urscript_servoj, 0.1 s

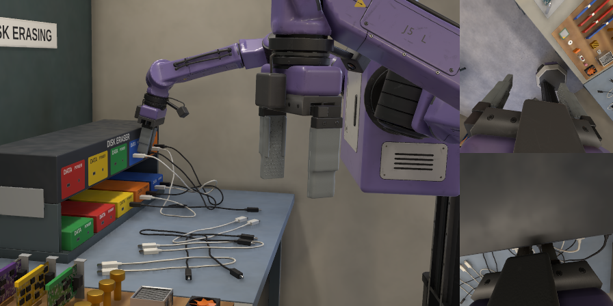R joints 118 48 37 61 -39 -71 26, 631 -484 1029, 23 -2 -97, -12 -99 0, 22. L joints 104 118 106 121 -10 -160 104, 253 525 1161, 0 0 -100, 48 -88 0, 94. Torso joints 816. Base. Camera 282 1201 1292, 6 -99 -16, -100 -7 2
servoj([2.0602, 0.8425, 0.6376, 1.0592, -0.6751, -1.2409, 0.4456]) # right
rq_move(195) # right
servoj([1.8127, 2.0631, 1.8429, 2.1130, -0.1705, -2.7994, 1.8157]) # left
rq_move(0) # left
set_torso([0.816])
set_base([0.000, 0.000, 0.0000])

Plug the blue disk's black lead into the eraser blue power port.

servoj([2.0219, 0.8273, 0.6506, 1.0123, -0.6608, -1.2344, 0.4177]) # right
rq_move(193) # right
servoj([1.8049, 2.0486, 1.8465, 2.1115, -0.1715, -2.7957, 1.8257]) # left
set_base([0.000, 0.000, -0.0008])
